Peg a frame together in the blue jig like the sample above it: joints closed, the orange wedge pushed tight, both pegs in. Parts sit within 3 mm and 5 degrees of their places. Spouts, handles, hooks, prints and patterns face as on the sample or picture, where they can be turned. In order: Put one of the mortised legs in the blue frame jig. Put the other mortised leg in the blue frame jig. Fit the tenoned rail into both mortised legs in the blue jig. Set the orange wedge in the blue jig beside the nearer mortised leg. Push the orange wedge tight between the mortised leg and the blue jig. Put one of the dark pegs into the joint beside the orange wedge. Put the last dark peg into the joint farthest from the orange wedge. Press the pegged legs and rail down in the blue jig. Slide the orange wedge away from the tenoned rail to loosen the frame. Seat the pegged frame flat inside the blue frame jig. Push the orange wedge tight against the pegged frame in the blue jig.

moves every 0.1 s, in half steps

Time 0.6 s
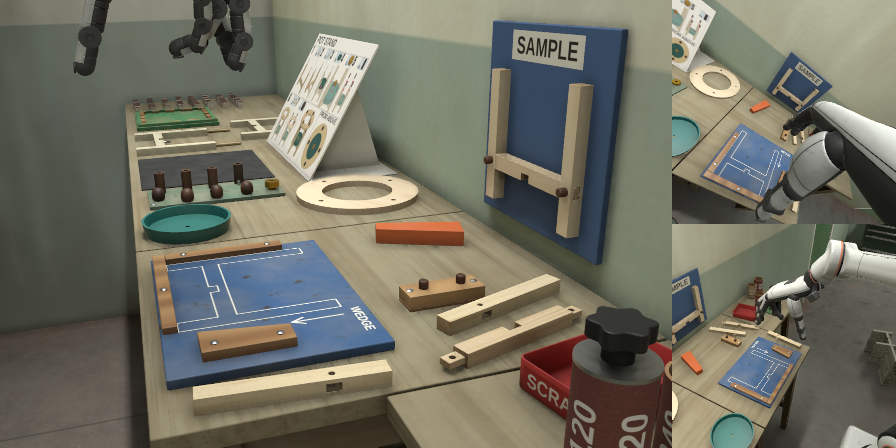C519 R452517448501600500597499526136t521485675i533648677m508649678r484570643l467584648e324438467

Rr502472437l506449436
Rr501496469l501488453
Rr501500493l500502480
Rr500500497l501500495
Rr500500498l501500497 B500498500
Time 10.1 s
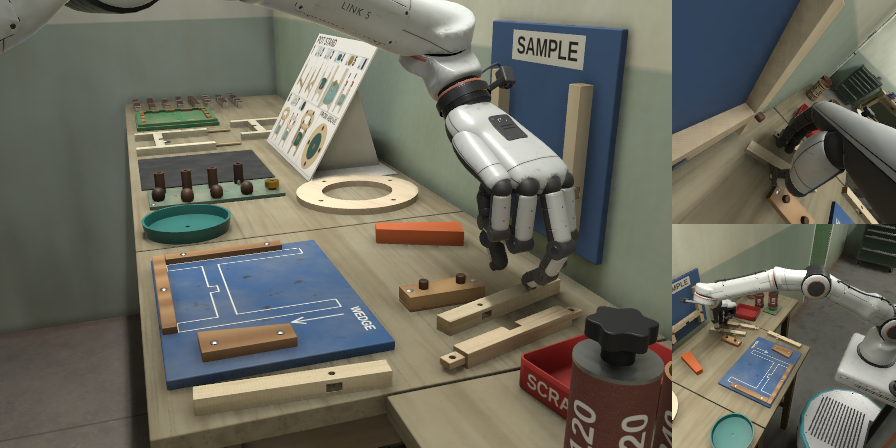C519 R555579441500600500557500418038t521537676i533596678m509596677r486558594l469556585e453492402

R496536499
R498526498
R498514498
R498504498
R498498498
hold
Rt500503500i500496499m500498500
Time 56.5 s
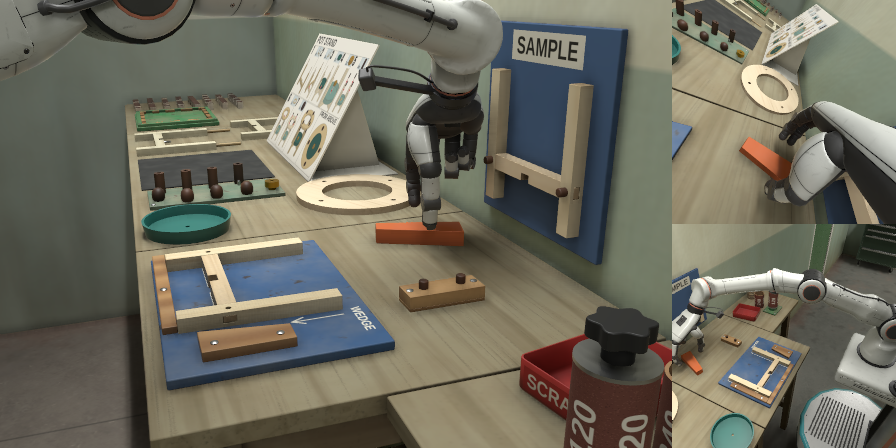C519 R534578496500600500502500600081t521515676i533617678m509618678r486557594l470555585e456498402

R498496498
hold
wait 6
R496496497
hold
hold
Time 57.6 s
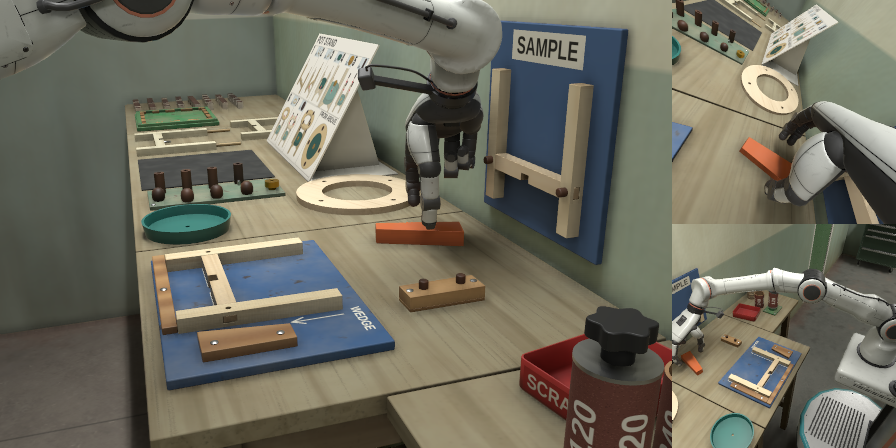C519 R533578496500600500502500600081t521515676i533617678m509618678r486557594l470555585e456497402

hold
R496516497t500504500i500498500m500497499
R497534495t500509500i500492500m500492499
R497542495t500513500i500488500m500488500
R498532498t500511500i500488500m500489500
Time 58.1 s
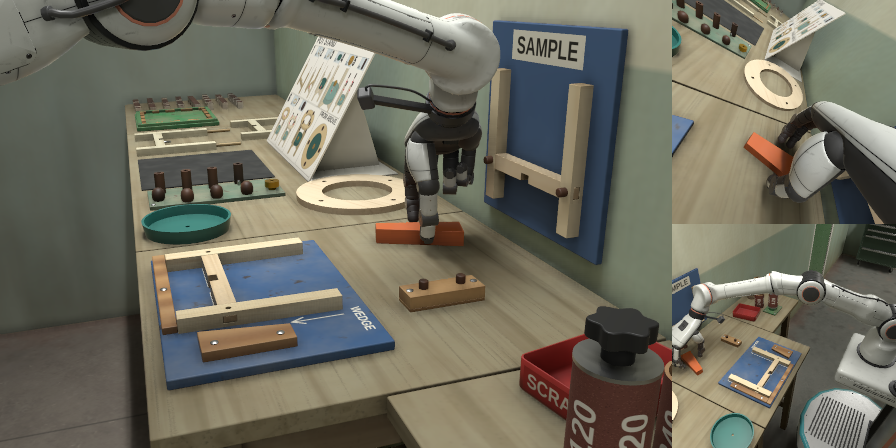C519 R533585496500600500502500600060t521526676i533607678m509608678r486557594l470555585e457499402

R498518498t500510500i500489500m500489500
Rt500509500i500489500m500488500
Rt500509500i500489500m500488500
Rt500509500i500496500m500495500
Rt500498500i500495500
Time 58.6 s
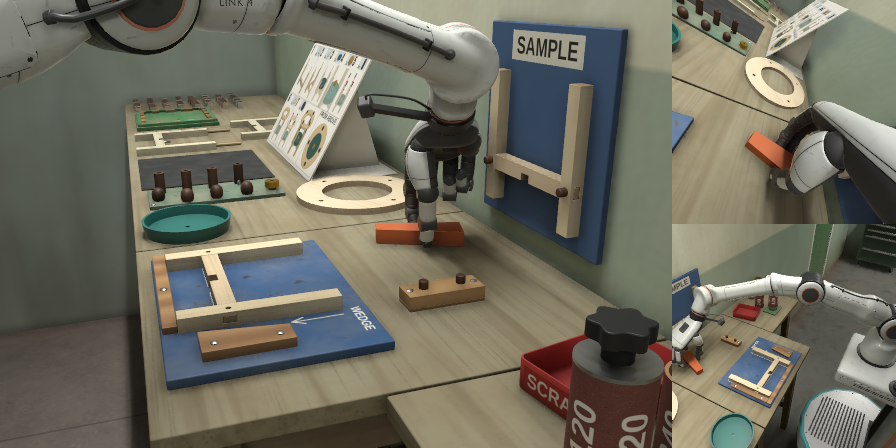C519 R533586496500600500502500600036t521537677i533594678m509594678r486557594l470555585e457500402

R498498498t501506498i500497499m500497498r500500499l500500499
Rt502514496i499493498m500492497r500500496l500500496
Rt502523494i499491497m499490497l501501496
Rt502521495r500500496l501501496
Rt502521495i499490498m499489497r500500496l501501496
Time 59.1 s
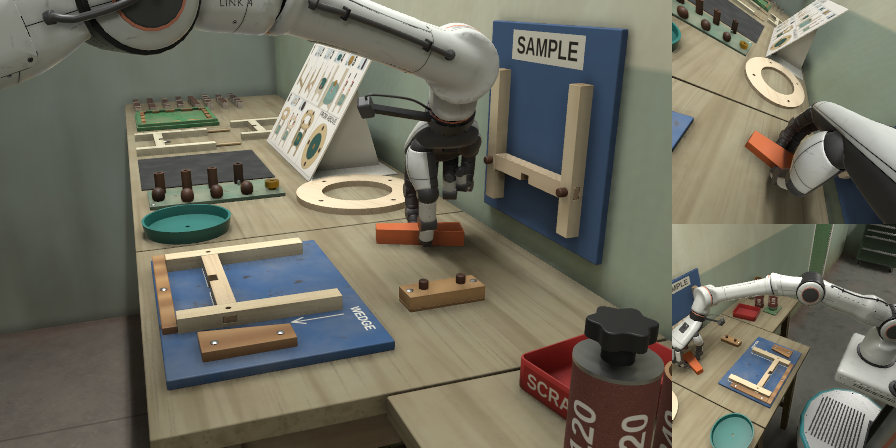C519 R533586496500600500502500600033t521538676i534592678m509593677r486557590l470556580e457500402

Rr500500496
Rr500501496l500501497
Rr500501496l500501497
R498492498
R498468498r499501496l500501497
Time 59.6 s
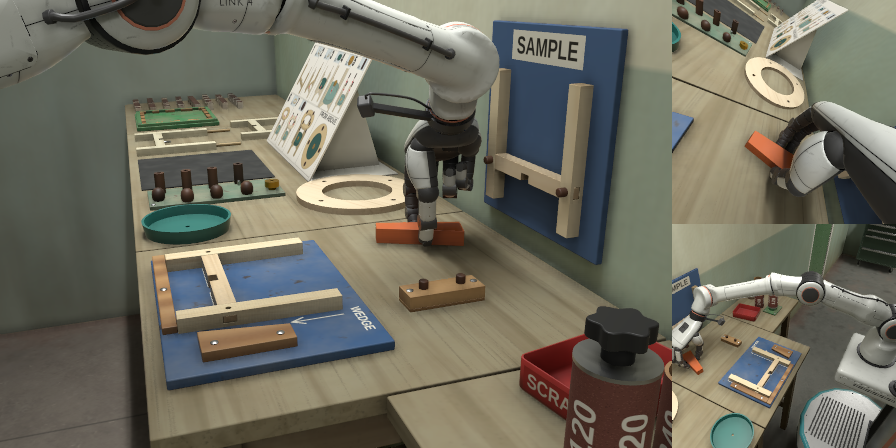C519 R533586496500600500502500600033t521538676i534592678m509592678r486558583l470558575e457500402

R496440491
R487436463500494498500
R474450432500490500500i498490497r500502499l500501499
R464472406500488502500
R459488391500486502500
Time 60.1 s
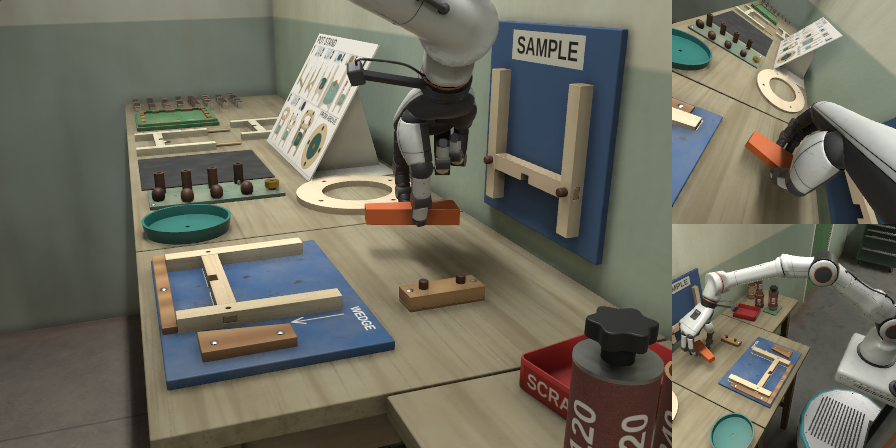C519 R527574481501600501495500600033t521538676i533592678m508592678r486560580l469559572e452481394

R453498381500484502500t501521494i499490497m500490496r499502499
R453500381498484502500
R453500378497484504500
R453498379497484504500
R453500379497482504500
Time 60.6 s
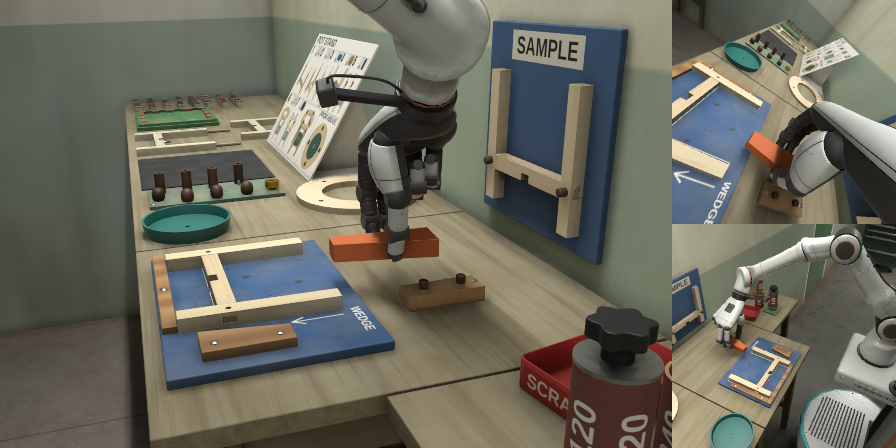C519 R516574452502600501482499598033t521538676i533592678m509592678r485561580l469559572e444462379

R456500384497484504500
R464508406497486504500
R476516434497490504500
R486516467
hold
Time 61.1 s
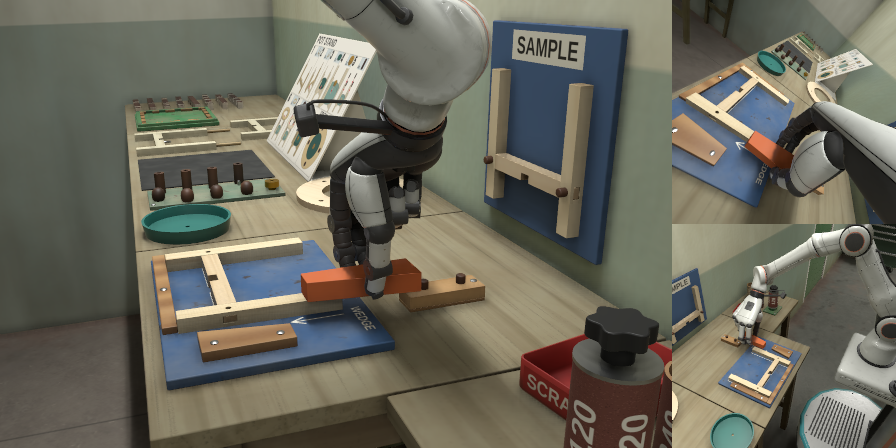C519 R508577431501600501472499596033t521538676i533592678m509592678r485561580l469559572e441457370

hold
hold
R498498498
hold
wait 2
R504518491
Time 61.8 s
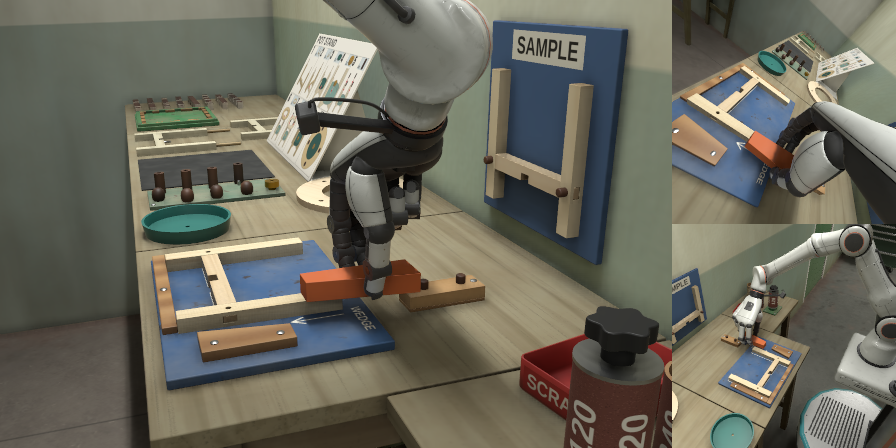C519 R508577431500600500472500596033t521538676i533592678m509592678r485561580l469559572e441457371

R506536487
R501536496
R494520509
R494508511
hold
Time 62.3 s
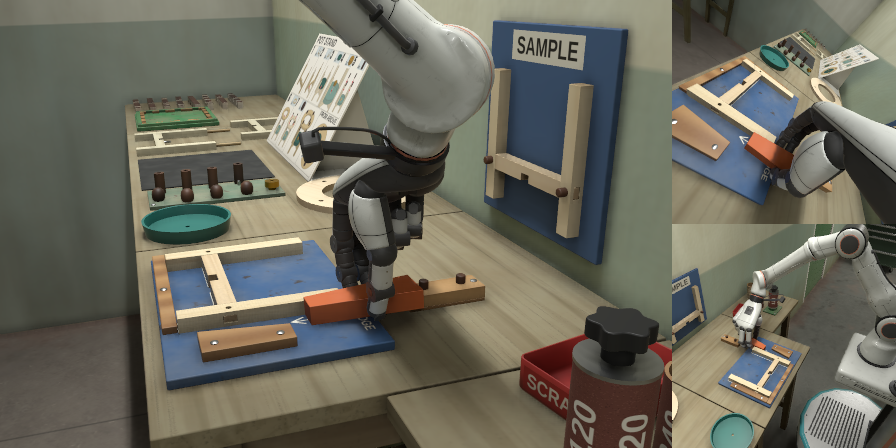C519 R509583431500600500472500596033t521536676i533590677m509591677r485561580l469559572e444460371

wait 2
R496502499t500511498i500496499m500496499
R496500497t499500500i500499500m500499500
Rt500499500i500501500m500501500
Rt500499500i500502500m500502500
Rt500499500i500503500m500502500
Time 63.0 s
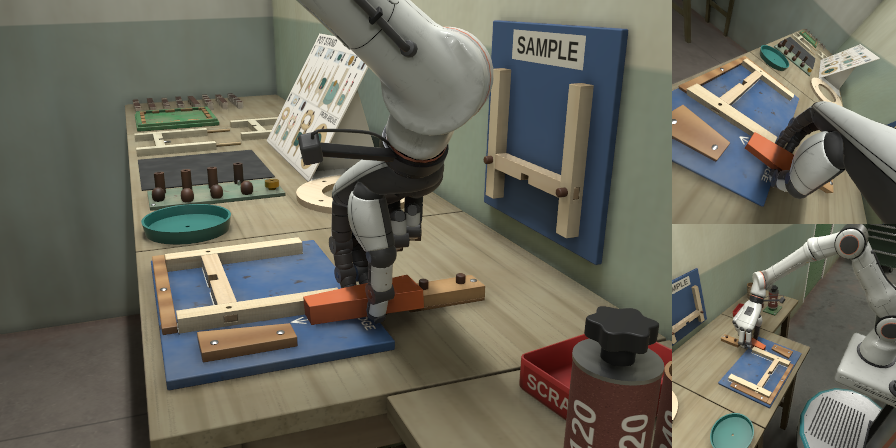C519 R509583431500600500472500596037t521534677i533592677m509593677r485561580l469559572e444460372

Rt500498500i500503500m500503500
Rt500492500i500510500m500510500r500497504l501498504
Rt500490500i500513501m500514501r501496505l500498504
Rt500494500i500511501r500498508l501497508
Rr500499505l500499505
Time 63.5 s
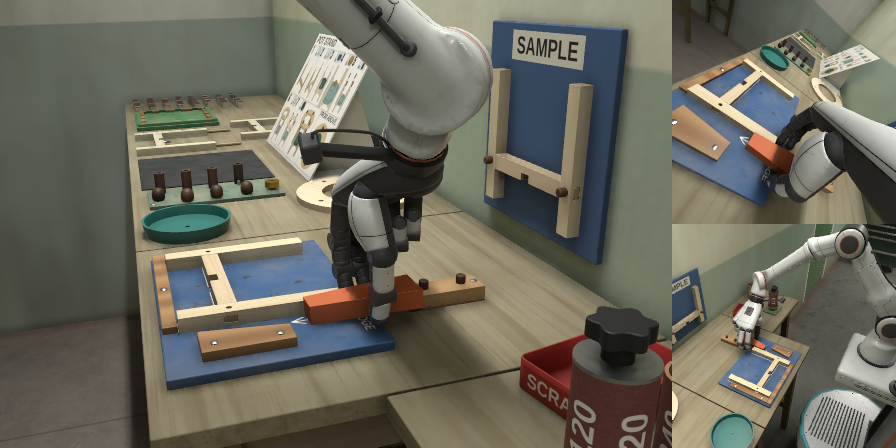C519 R509583431500600500472500596061t521525677i533607678m509607678r486558587l469556579e444460372

Rm500502500r500500503l501500504
Rr500500503l501500502
Ri500501500r500500503l501500502
Rr500500503l500500502
Rr500500503l500500502
Rt500502500i500497500m500498500l501499502
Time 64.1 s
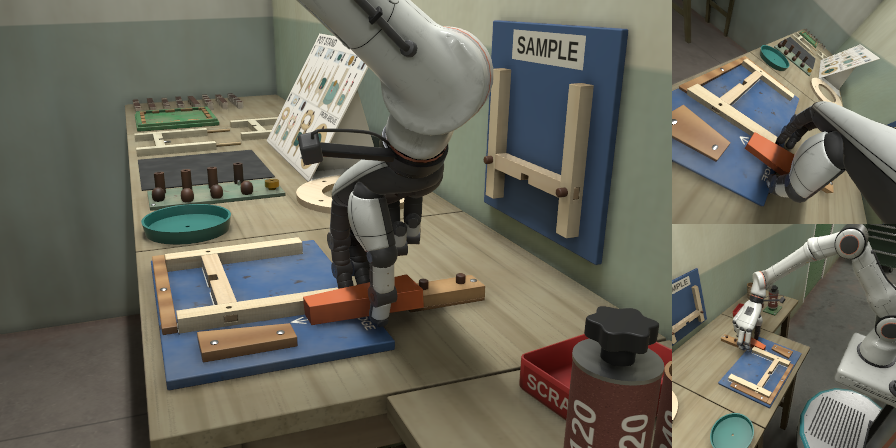C519 R509583431500600500472500596062t521525677i533608678m509608678r486557593l469556584e444460371

R502480500i500498500m500499500
R506460501498502500500t501509499i500495499m500496499r500500499l501500499
R510458502496518499500t500503500i500498500m500497500r500500501l500500501
R512474502492540499500t501507499i500495499m500496499r500500499l500500499
R512488502488552498500t500498500i500501500m500500501r500500501l500500501
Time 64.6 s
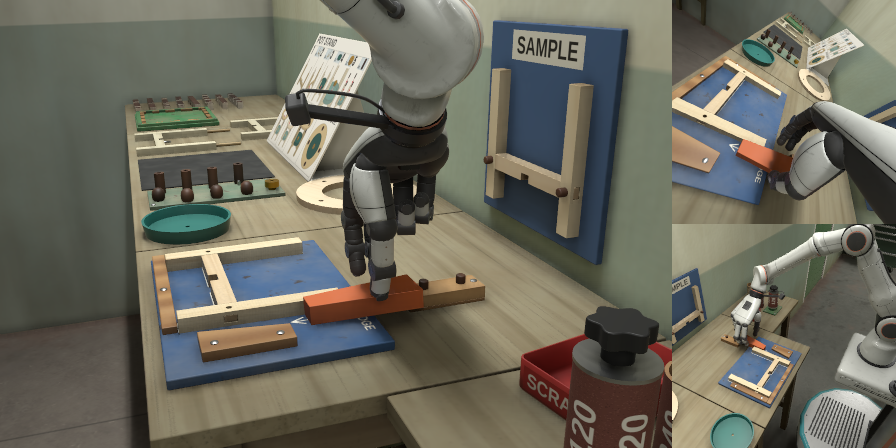C519 R511576432500600496491504600049t522532676i533602678m509603677r486557593l470556584e439456371

R513492505486558497500
R513494505486560499500
R512494502488558500500
R512494502488554500500
R514494503489552502500
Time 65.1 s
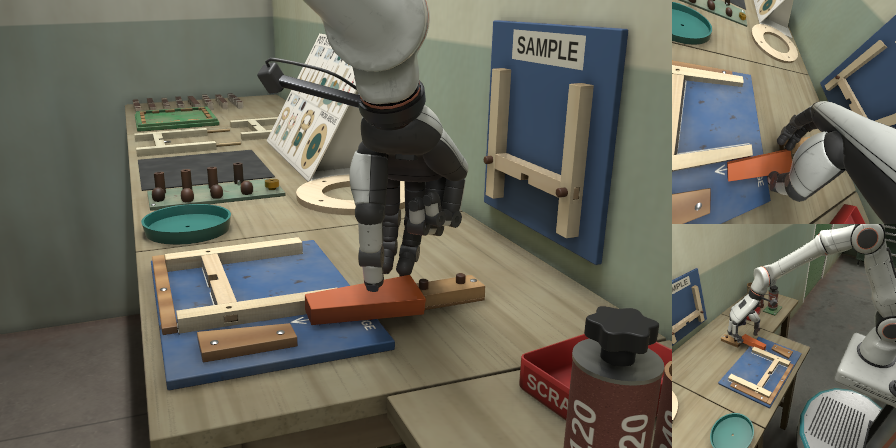C519 R515575432492599485543517589054t521529676i533604678m509605678r486557594l470556585e432451372

R514494503489552504500
R514494501489550504500
R514494501489550504500
R514496501491554506500
R514496499490558508500
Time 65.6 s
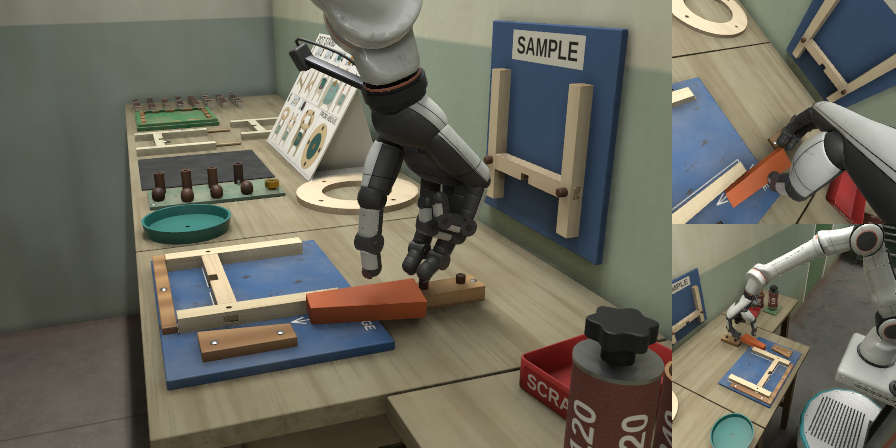C519 R518574433477596485578528556054t521529676i533604678m509605678r486557594l470556585e431452375

R514498499492556509500
R514502499493550507500
R507520495495532505500
R499534496498514502500
R497528495498504500500
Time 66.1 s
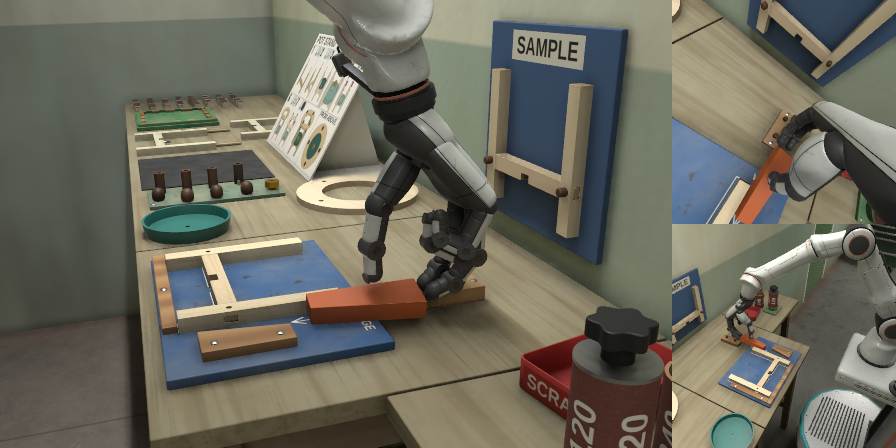C519 R520578433467594490590534528054t521529676i533604678m509605678r486557594l470556585e435456379

hold
hold
R496498489500500500500
R493496482i501501501
R485496483
